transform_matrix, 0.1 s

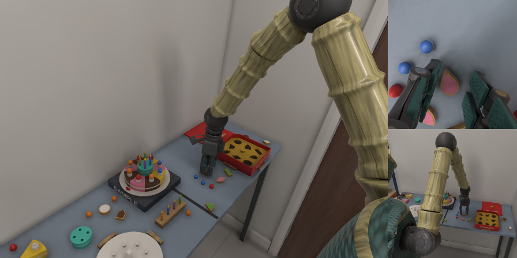R 650 -297 35, 0 0 -100, 39 -92 0, 39. Base. Camera 225 387 714, 51 -67 -53, -75 -65 10
matrix: 0.921 0.390 -0.003 0.650 0.390 -0.921 0.000 -0.297 -0.003 -0.001 -1.000 0.035; gripper: 0.039
base: 0.000 0.000 0.000

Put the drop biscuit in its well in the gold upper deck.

matrix: 0.920 0.391 -0.002 0.650 0.391 -0.920 0.000 -0.297 -0.002 -0.001 -1.000 0.027
